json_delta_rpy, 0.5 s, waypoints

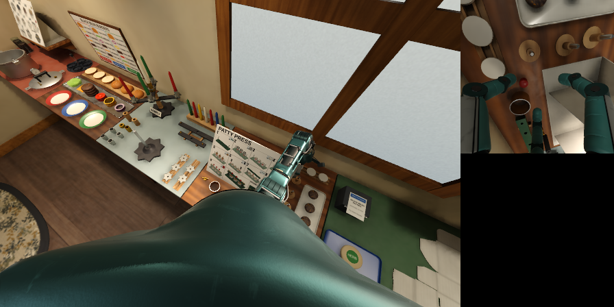R 501 -254 99, -15 8 -99, -46 88 14, 82, tips 0 -49 152, 43 25 153, -42 25 153. Base. Camera 97 11 838, 50 9 -86, 17 -99 0

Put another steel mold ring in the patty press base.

{"arm": {"position": {"x": 59.6, "y": 42.5, "z": -25.0}, "rotation": {"roll": 2.3, "pitch": 5.1, "yaw": 30.4}, "thumb": {"thumb_x": 0.0, "thumb_y": 0.2, "thumb_z": 0.7}, "index": {"index_x": 0.0, "index_y": -0.2, "index_z": 0.0}, "middle": {"middle_x": -0.3, "middle_y": 0.3, "middle_z": 0.0}}, "base": {"forward": 0.2, "left": 0.0, "turn_left": 0.0}}
